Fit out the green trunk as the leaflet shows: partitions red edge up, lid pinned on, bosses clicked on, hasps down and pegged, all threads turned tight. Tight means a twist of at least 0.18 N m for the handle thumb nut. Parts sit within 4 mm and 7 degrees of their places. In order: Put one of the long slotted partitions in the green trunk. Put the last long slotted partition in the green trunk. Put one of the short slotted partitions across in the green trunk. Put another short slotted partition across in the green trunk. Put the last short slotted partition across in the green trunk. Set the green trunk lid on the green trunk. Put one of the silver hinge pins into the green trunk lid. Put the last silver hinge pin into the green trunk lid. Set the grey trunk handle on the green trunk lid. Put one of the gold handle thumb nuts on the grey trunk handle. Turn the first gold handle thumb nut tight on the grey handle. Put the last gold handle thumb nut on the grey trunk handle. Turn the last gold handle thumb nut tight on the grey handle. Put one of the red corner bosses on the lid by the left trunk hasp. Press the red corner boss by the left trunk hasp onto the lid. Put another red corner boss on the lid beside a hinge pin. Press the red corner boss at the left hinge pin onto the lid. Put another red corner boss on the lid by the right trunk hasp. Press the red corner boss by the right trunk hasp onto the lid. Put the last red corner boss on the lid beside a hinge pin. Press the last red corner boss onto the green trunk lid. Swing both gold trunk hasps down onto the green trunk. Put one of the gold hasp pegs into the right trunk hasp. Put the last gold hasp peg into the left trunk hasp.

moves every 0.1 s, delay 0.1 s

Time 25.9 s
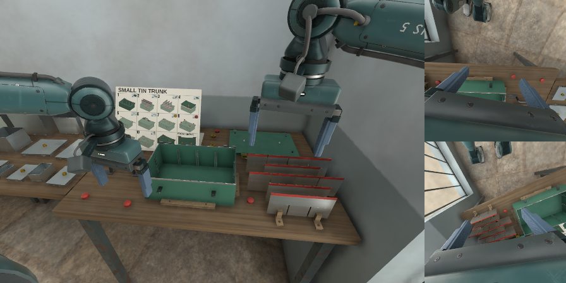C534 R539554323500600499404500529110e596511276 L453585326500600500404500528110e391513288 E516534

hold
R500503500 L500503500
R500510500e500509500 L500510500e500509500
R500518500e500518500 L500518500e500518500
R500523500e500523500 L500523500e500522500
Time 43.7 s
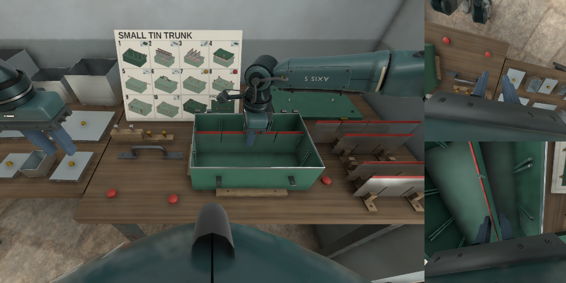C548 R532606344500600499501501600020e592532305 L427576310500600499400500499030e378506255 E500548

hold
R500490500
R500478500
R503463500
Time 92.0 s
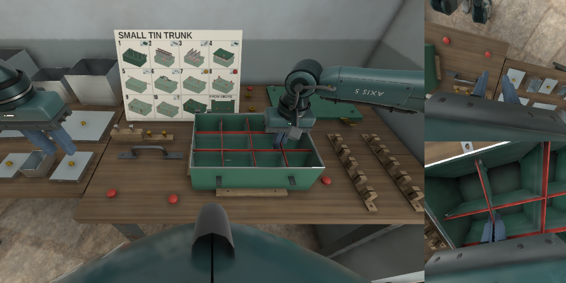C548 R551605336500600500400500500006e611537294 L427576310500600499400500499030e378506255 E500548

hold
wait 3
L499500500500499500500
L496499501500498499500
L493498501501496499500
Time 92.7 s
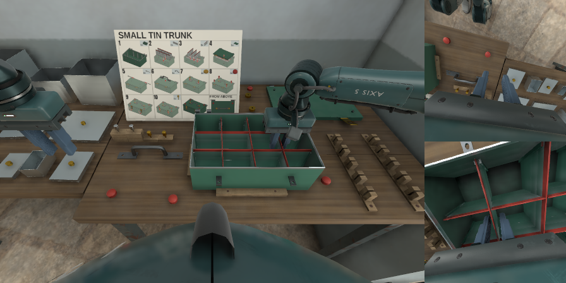C548 R551605336500600500400500500020e611537294 L427576310500600499400500499030e378506255 E500548

L491498501501495498500e496504491
L490499501501494498500e495505490
L488498502502492497500e494508488
L486499502502491496500e493511486
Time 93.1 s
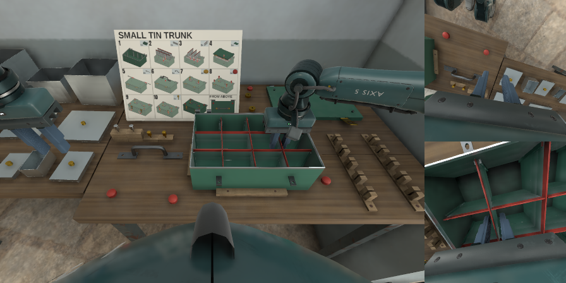C548 R551605336500600500400500500020e611537294 L423575311503600501400503492030e376509251 E500548

L485499502502491495500e493513485
L486500502502490495500e493516486
L487502502501490494500e493518487
L488504502501490492500e492523485
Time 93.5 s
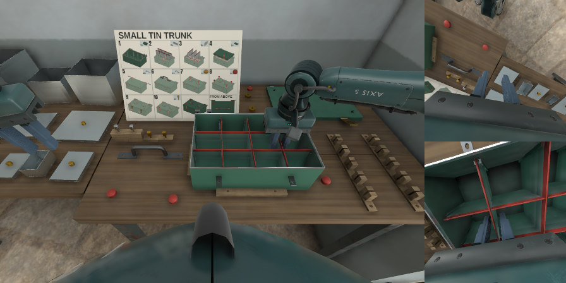C548 R551605336500600500400500500020e611537294 L417575312509599505403510478030e373515245 E500548

L490505502501489491500e493526487
L493506503501490491500e495528492
L497508505500491490500e496530495
L502510507500492489500
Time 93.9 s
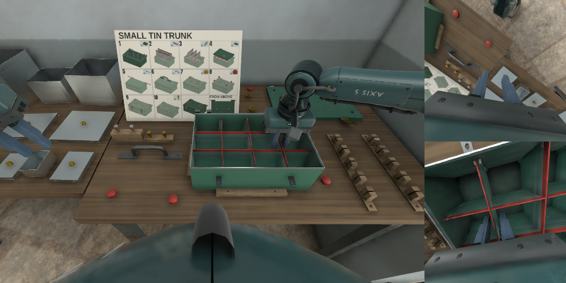C548 R551605336500600500400500500020e611537294 L413577313521597509410523463030e370526239 E500548

L507511508500494489500e499535503
L513511510499496489500e501534508
L519510513499498489500e503532513
L525508516499500489500e506532520
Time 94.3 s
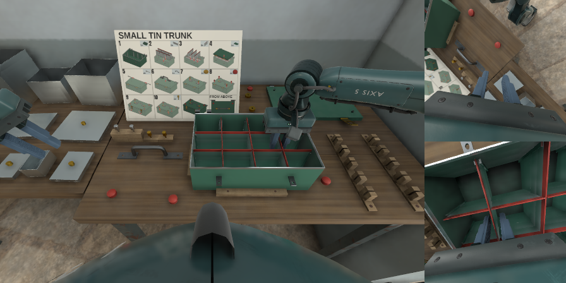C548 R551605336500600500400500500020e611537294 L416582316537592511419537454030e369542241 E500548

L529507516498501490500e509530526
L535504518498503491500e511526530
L540501518499505492500e513521533
L542498517499507494500e516515537
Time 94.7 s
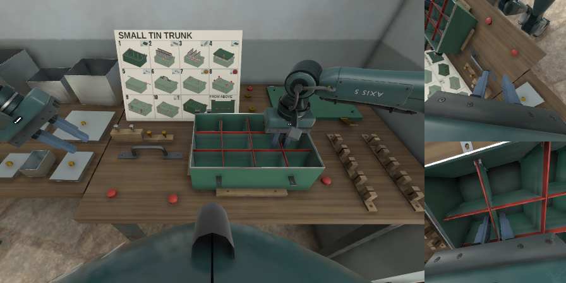C548 R551605336500600500400500500020e611537294 L429585323551586507425548455030e373555252 E500548

L545495517499509496500e518510540
L546492516499509498500e520503542
L546490513500510501500e522498542
L544489511501510503500e523492540
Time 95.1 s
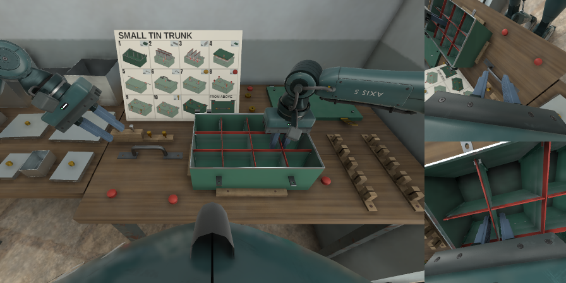C548 R551605336500600500400500500020e611537294 L446584330556583500424552462030e381559269 E500548

L543487510502510505500e524486539
L540487508502510507500e525480537
L537486506503510508500e526477534
L533487505504509509500e526473530
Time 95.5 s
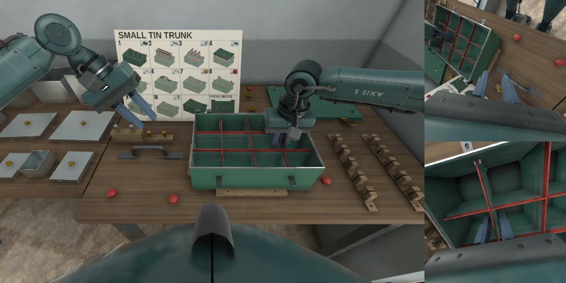C548 R551605336500600500400500500020e611537294 L467578335549587492414546477030e392553287 E500548

L530487504504507511500e527471527
L525488503505506512500e527471523
L521488503505506512500e524471518
L517489503505504511500e523469514
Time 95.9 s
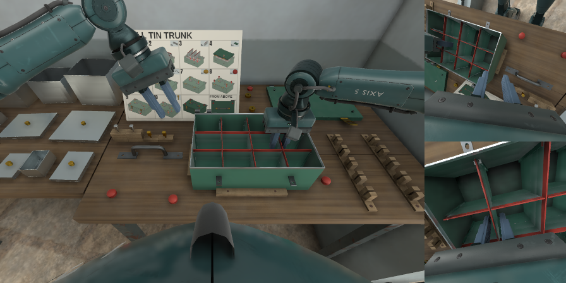C548 R551605336500600500400500500020e611537294 L480573337533594492406532490030e404541299 E500548

L514490503506503511500e520470510
L511490503506503510500e520473508
L509490504506502510500e519475506
L506491504505501509500e517478504
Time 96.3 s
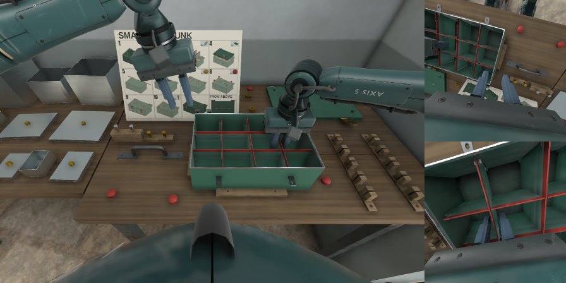C548 R551605336500600500400500500020e611537294 L487568339516599499401516498030e413528304 E500548

L504492503504501508500e513481502
L503494503504501507500e511485501
L503495503504501505500e510488501
L502496502503500503500e506491500
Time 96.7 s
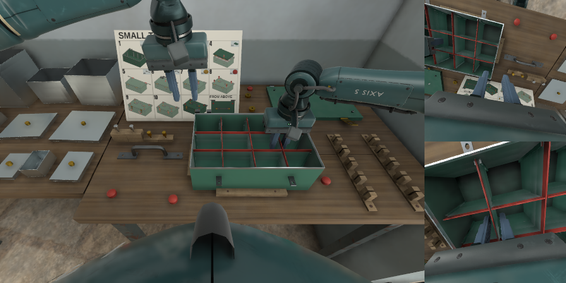C548 R551605336500600500400500500020e611537294 L489564340505600505400505500030e420520305 E500548

L501497501501500502500
L500499500500500501500
hold
hold
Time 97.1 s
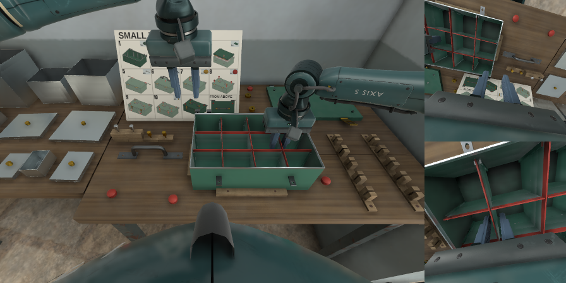C548 R551605336500600500400500500020e611537294 L489563341500600508400500501030e422517305 E500548

R500490500 L502504508502499500500
R500478501 L505508517504499500500
R500465504 L510514529506498500500
R499458510501500500510 L513518539509497501500
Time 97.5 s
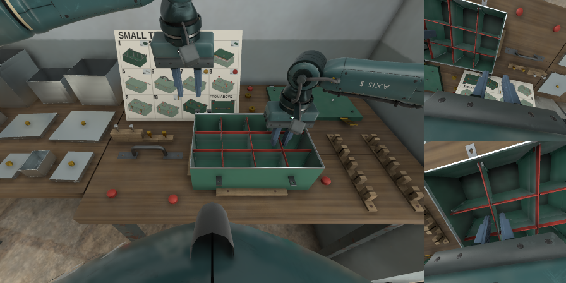C548 R551599337500600500400500500020e611535293 L491565346500599512400500499030e423518306 E500548

R499466529504498501500 L515521545510496501500
R498480547507497501500e482490512 L515522548511496500500e528509508
R498492557508496500500 L515523549511496500500e531510507
R498496559508496500500 L515522548511496501500e534513506
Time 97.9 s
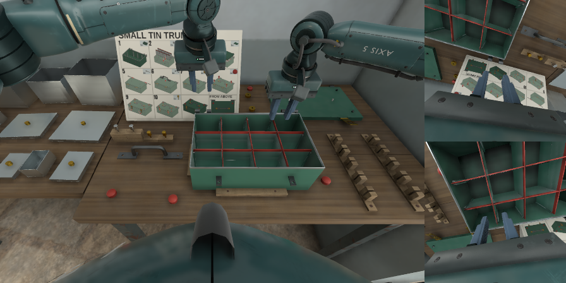C548 R550587349499600505400499498030e607529296 L496573363498597525400499494030e434522309 E500548

R498499560509496500500 L515521547511496501500
R498500559509496500500 L514518542510497500500
R498499556509496500500 L510514531508498500500
R498499552508497501500 L506509521506498500500
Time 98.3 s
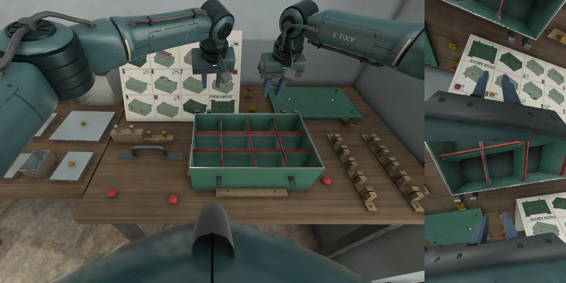C548 R549585377498598518400500491030e594530304 L503583384495592540401499488030e450529311 E500548

R499500539506498500500 L503504511
R499500526505498500500
R500500513 L500500500
hold
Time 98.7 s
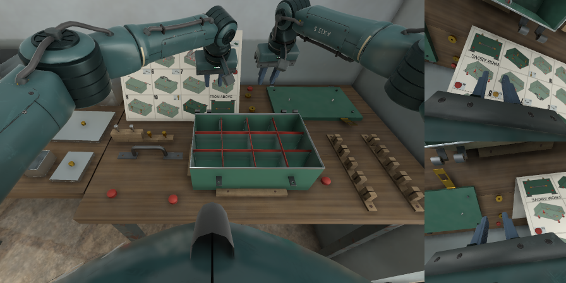C548 R549585393496596526401499488030e581532309 L504585389494590543401500487030e455532311 E500548

R500501501
hold
hold
hold
B501497499
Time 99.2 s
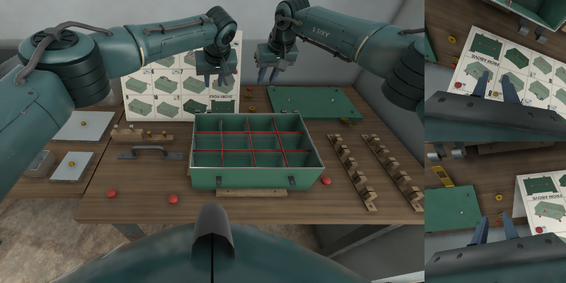C548 R549585393496596527401500488030e580533309 L504585388494590543401500487030e455532311 E500548

B504492497
R501500500 B507487495
B510482493
B512477491
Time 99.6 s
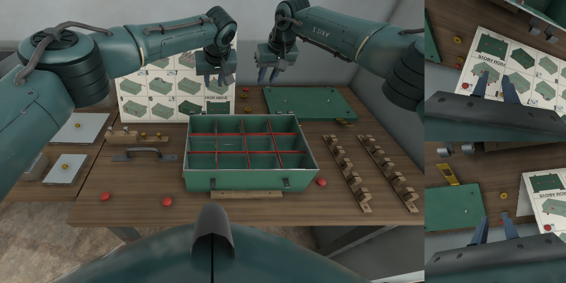C548 R549585393496596527401500488030e579533309 L504585389494590543401500487030e454532311 E500548

B514473490
B516470489
B517467488
B518465487
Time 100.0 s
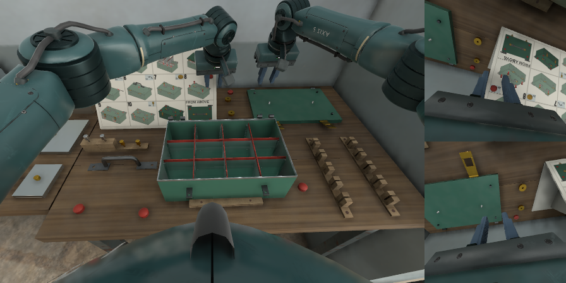C548 R549585393496596527401500488030e580533309 L504585388494590543401500487030e455532311 E500548

B519464486
B519465486
B518465487
B518466487
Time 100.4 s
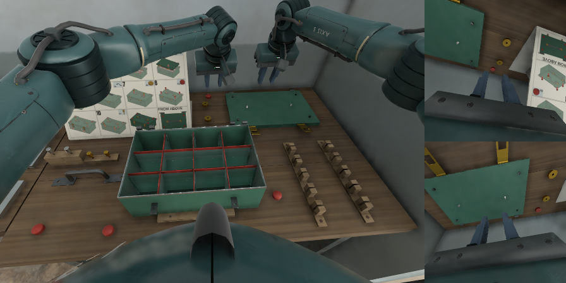C548 R549585393496596527401500488030e577532308 L504585388494590543401500487030e453532310 E500548

B517468488
B515471489
B513474490
B511478491
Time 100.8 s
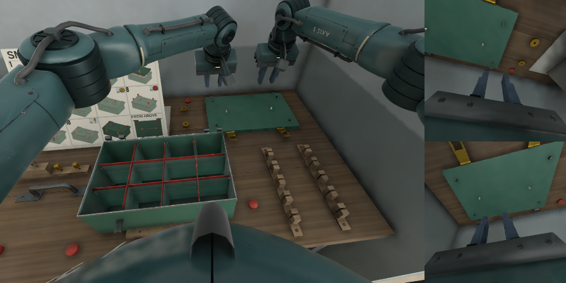C548 R549585393496596527401500488030e580532309 L504585388494590543401500487030e455532311 E500548

B509483494
B507489496
B504494498
hold
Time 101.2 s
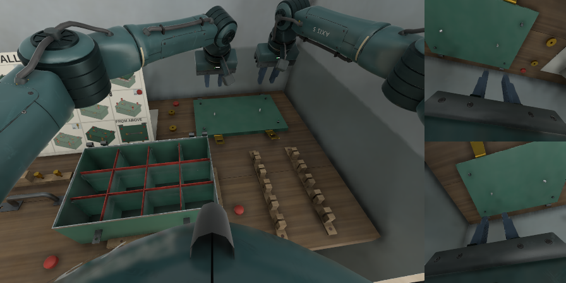C548 R549585393496596527401499488030e580533309 L504585388494590543401500487030e455532311 E500548

hold
hold
hold
hold
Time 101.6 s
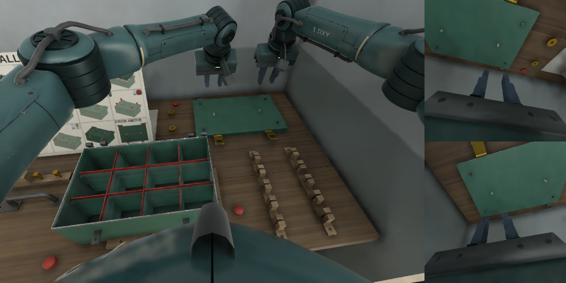C548 R549585393496596527401500488030e580533309 L504585388494590543401500487030e455532311 E500548

R500511500 L500511500
R501523500 L501524500501500500500
R502538501 L502539501502500500500
R502546501 L502546501502500500500
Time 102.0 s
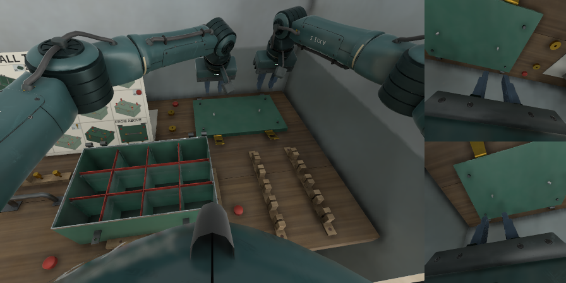C548 R549592393496596527401500488030e580535309 L504592389494590544401500487030e455534311 E500548

R501541500 L501540501502500501500
R501527500 L501527501
R501512500 L501513499
R500504500
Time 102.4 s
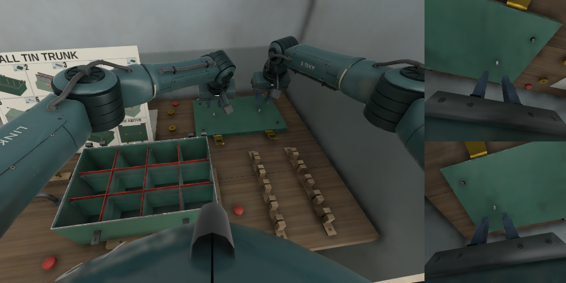C548 R550607393496596527401500488030e578543309 L505607389493589546401499487030e457544311 E500548

hold
L500500500
hold
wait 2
R500507500500500500492 L501507500500500500492
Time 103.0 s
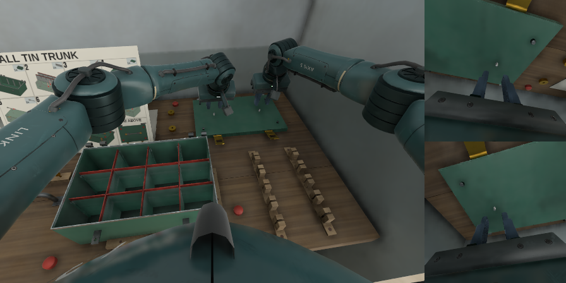C548 R550607393496596527401500488030e578544309 L505607389493589546401499487030e457544311 E500548

R499513501 L501514501
R499515501 L501515501e504505498
R500513501 L500513500501500500500e502503499
R501512500 L500511500
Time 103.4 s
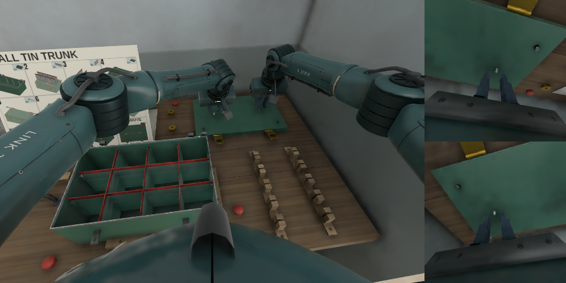C548 R549612393496596527401500488022e577546309 L505612389493588546401499487022e459546310 E500548

R500510500 L500510500
R499507500 L500507500
L500502500
R500502500500500500478 L500502500500500500478
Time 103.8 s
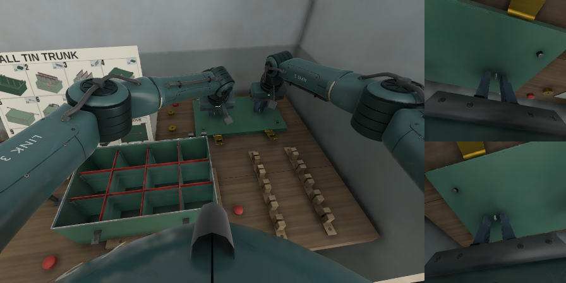C548 R549616394496596527401500488022e575548309 L505616389493588547401500487022e459548310 E500548

hold
hold
hold
hold
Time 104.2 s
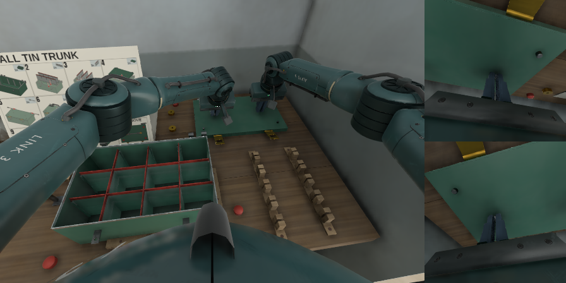C548 R550616394496596527401500488005e576548310 L505616389493588547401499487005e459548310 E500548

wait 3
R500498501 L500498500
R500493501 L500493500
R500487501 L500487501
R500482500 L500482500
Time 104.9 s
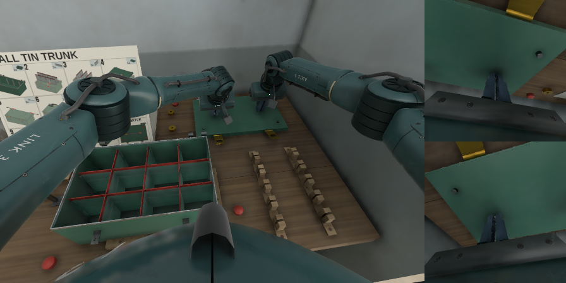C548 R549615393496596526401500487005e576548309 L505615388493588547401499487005e459547310 E500548

R500475500 L500475499
R500468500 L500468500
R500463500 L500464500
R500464500 L500464500
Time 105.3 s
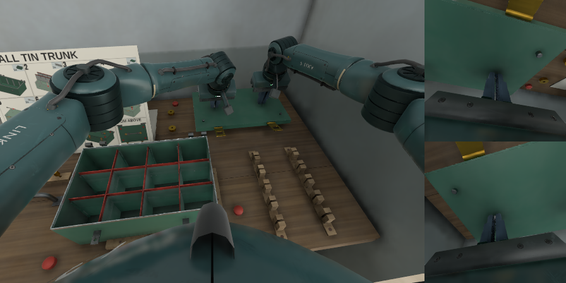C548 R549605394496596527401500488005e578542309 L505605389493588547401499487005e456542311 E500548

R500464500e503490500 L500464500e497479501
R500466499e503482499 L500466499e497478499
R500472500 L500471499
R500478500 L500479500
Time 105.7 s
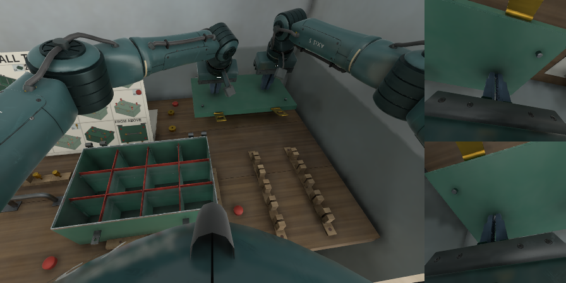C548 R549589393496596527401500488005e579535309 L505589389493588547401499487005e455533311 E500548

R500489500 L500489500
R500496500
L500499500
hold
B499500500
B491502501
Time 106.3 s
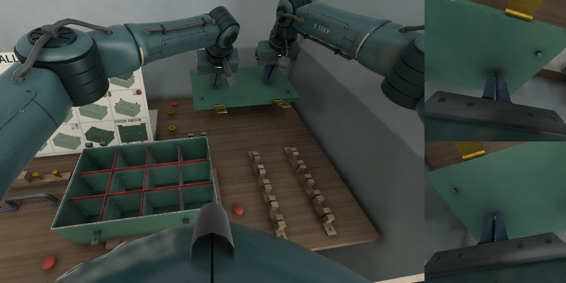C548 R549584394496596527401500488005e579532309 L505584389493588547401500487005e455531311 E500548

B476505501
B461507502
B454508502
B454508502
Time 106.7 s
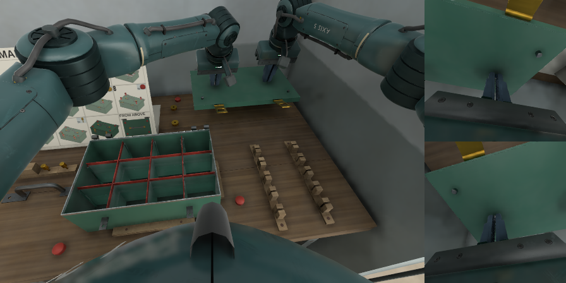C548 R549584394496596526401500488005e579532309 L505584389493588546401500487005e455531311 E500548

B463507502
B477504502
hold
hold
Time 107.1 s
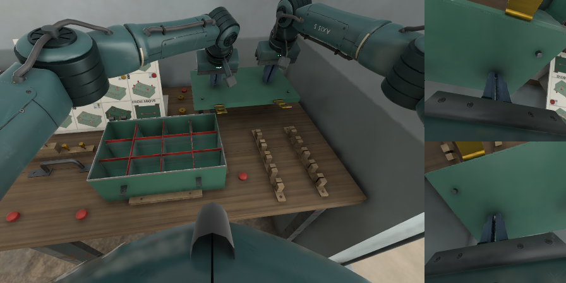C548 R550583394496596527401500488005e579532310 L505583389493588547401500487005e455531312 E500548

hold
hold
hold
hold
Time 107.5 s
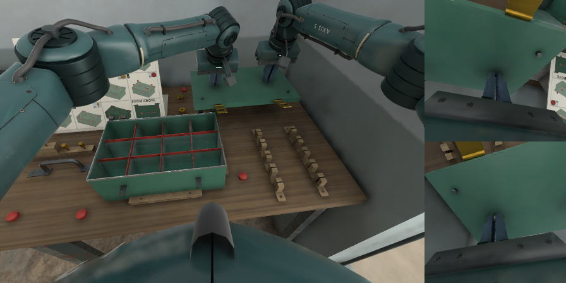C548 R549584394496596527401500488005e579532309 L505584389493588547401500487005e455531311 E500548

hold
hold
R493499492 L493499493
R485499485 L485499485
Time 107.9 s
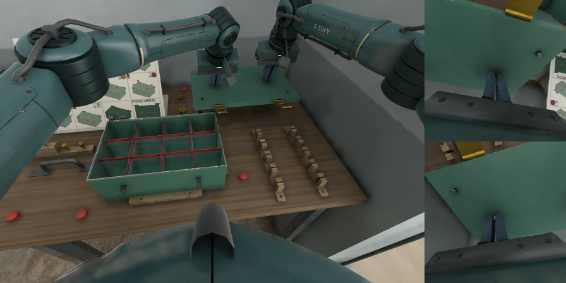C548 R549584394496596527401500488005e579532309 L505584389493588547401500487005e455531311 E500548

R476498477 L476499477
R471498471 L471499471
R468499468 L468499468
R467499467 L467499467e456491491
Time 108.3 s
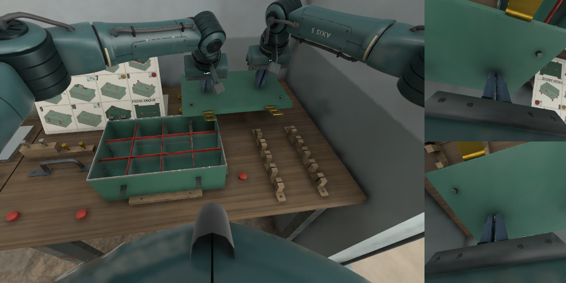C548 R540584384497596527401500488005e584530308 L496584380493588547401500487005e438528311 E500548

R468500468 L468500468e458492488
R468500468 L468500467e460493486
R468499468 L467499468
R467499468 L467500467
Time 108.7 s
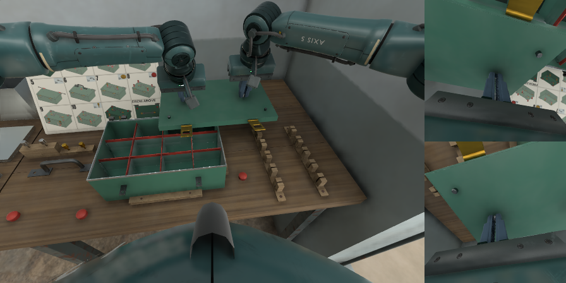C548 R526584370497596527401500488005e585528307 L482584365494588547401500487005e419525306 E500548

R468499468 L468500468
R468499468 L468500468500500501500
R468499468500500501500 L468499469
R468499468 L468500468
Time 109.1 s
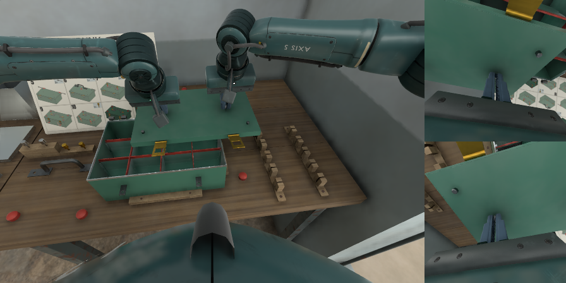C548 R514584358497596527401500488005e581527308 L469584353494588547401500487005e402525297 E500548

R468499468 L467500468e466500469
R468499469 L468500469e468499467
R472500473 L472500473
R479501479 L479502479
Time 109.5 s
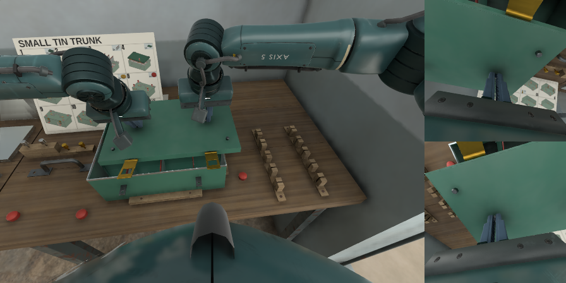C548 R498584342497596527401500488005e572525310 L453584337494588547401500487005e388525284 E500548

R488505488 L488506488
R495508495 L495508495
R499506499 L499506499
hold
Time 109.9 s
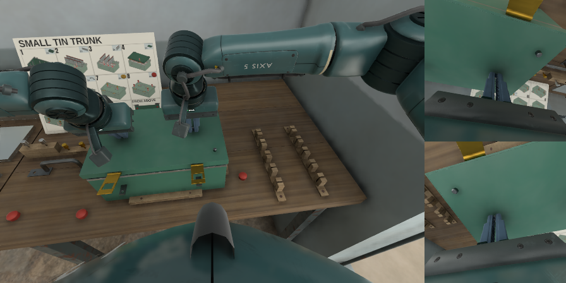C548 R492586336497596527401500488005e568526311 L447586331493588546401500487005e383527277 E500548

hold
hold
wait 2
R501500500499500500500 L500501500499500500500
R501502500 L500502500
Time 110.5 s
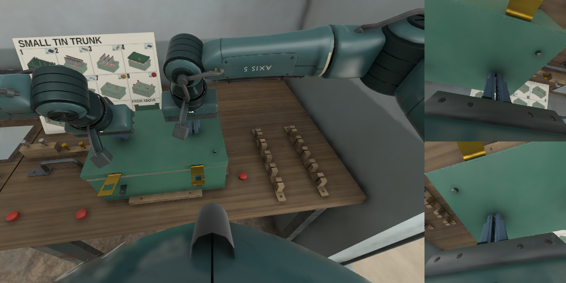C548 R492587336497596527401500488005e567526311 L447587331493588546401500487005e383528277 E500548

R501503500499500500500 L500503500499500500500
R500504500 L500504499
R500504500 L500505499
R500504500 L500504499
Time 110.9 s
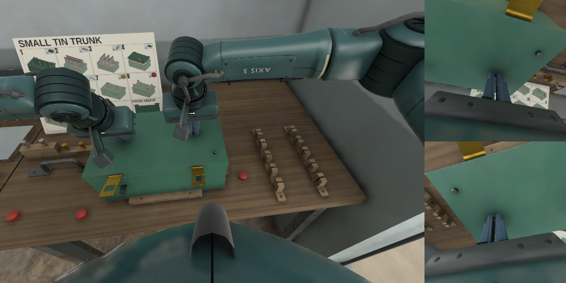C548 R492589336497597525401500488005e567527311 L447589331494589545401500487005e383528278 E500548

L500502500
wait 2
R500499499
R500500499 L500500499
R500502500 L500502499
